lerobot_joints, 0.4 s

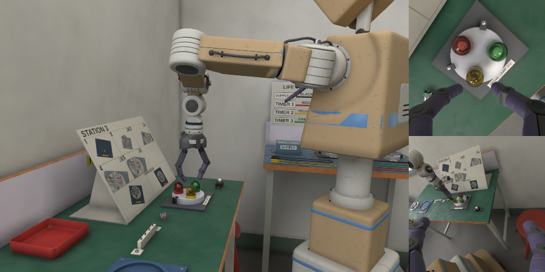R joints 48 74 -14 137 -59 19 -142, 349 -200 366, 38 78 -50, 67 -60 -44, 126, tips 0 -74 146, 0 74 147. L joints 102 47 -117 105 -69 0 -138, 383 341 97, 4 0 -100, -25 -97 -1, 38, tips 0 28 146, 0 -27 147. Torso joints 530. Base. Camera -321 958 395, 71 -68 -17, -69 -73 1
{"right_j1.pos": 48.2, "right_j2.pos": 73.8, "right_j3.pos": -14.1, "right_j4.pos": 137.2, "right_j5.pos": -59.0, "right_j6.pos": 18.8, "right_j7.pos": -141.7, "right_grip.pos": 100, "right_thumb_x.pos": 0.0, "right_thumb_y.pos": -74.4, "right_thumb_z.pos": 146.1, "right_index_x.pos": 0.0, "right_index_y.pos": 73.6, "right_index_z.pos": 146.7, "left_j1.pos": 101.7, "left_j2.pos": 47.3, "left_j3.pos": -117.0, "left_j4.pos": 104.6, "left_j5.pos": -68.6, "left_j6.pos": 0.5, "left_j7.pos": -138.4, "left_grip.pos": 30, "left_thumb_x.pos": 0.0, "left_thumb_y.pos": 27.9, "left_thumb_z.pos": 146.2, "left_index_x.pos": 0.0, "left_index_y.pos": -27.1, "left_index_z.pos": 146.6, "t1.pos": 530.0, "forward.pos": 0.0, "left.pos": 0.0, "turn_left.pos": 0.0}

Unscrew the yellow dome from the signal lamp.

{"right_j1.pos": 48.2, "right_j2.pos": 73.9, "right_j3.pos": -14.1, "right_j4.pos": 137.3, "right_j5.pos": -58.9, "right_j6.pos": 18.8, "right_j7.pos": -141.6, "right_grip.pos": 100, "right_thumb_x.pos": 0.0, "right_thumb_y.pos": -74.4, "right_thumb_z.pos": 146.1, "right_index_x.pos": 0.0, "right_index_y.pos": 73.6, "right_index_z.pos": 146.8, "left_j1.pos": 95.5, "left_j2.pos": 45.0, "left_j3.pos": -118.0, "left_j4.pos": 98.0, "left_j5.pos": -64.8, "left_j6.pos": -0.4, "left_j7.pos": -138.7, "left_grip.pos": 25, "left_thumb_x.pos": 0.0, "left_thumb_y.pos": 22.9, "left_thumb_z.pos": 146.2, "left_index_x.pos": 0.0, "left_index_y.pos": -22.2, "left_index_z.pos": 146.6, "t1.pos": 530.0, "forward.pos": 0.0, "left.pos": 0.1, "turn_left.pos": 0.0}
